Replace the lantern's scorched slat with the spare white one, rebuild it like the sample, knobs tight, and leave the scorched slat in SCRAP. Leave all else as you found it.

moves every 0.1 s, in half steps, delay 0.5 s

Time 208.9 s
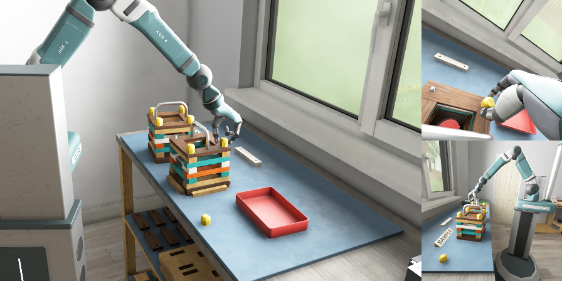C523 R515635575489598517599511504014t515525624i516565625m506543573e430522542

R493500508456412469500t499499500i501502501
R499498503490480494500t498498500i501503501
R507498496528554521500
R510500490547592527500
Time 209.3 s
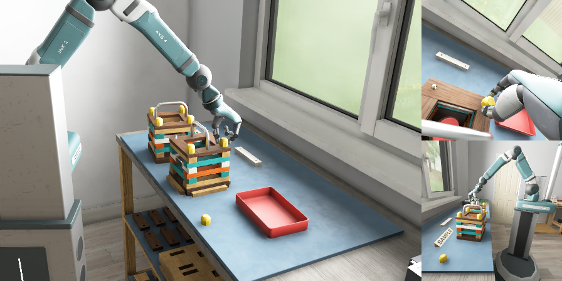C523 R515635575488599502597511524010t515529624i516563624m506543570e430523542

R505500488553600521500t500501500i498497500m500500503
R500500488559602511500
R498502488554586502500t501502500i499500500
R498500496511516499500t502517496i502486496m500500499
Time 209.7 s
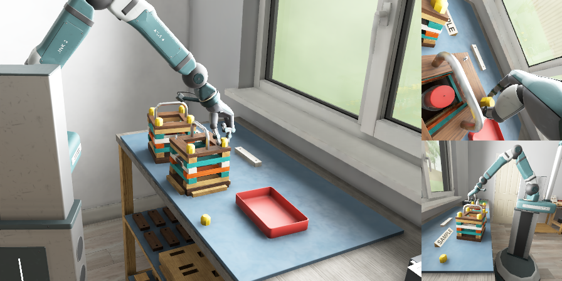C523 R515635576508596475575511565014t516526624i517565625m506543571e429522544

R501498506465444499500t503532488i505472487m500500497
R502498512444408494500t505541481i507461479
R499498514444398485500t503531487i505471486
R493498513447398474500t501511497i501491497m500500501
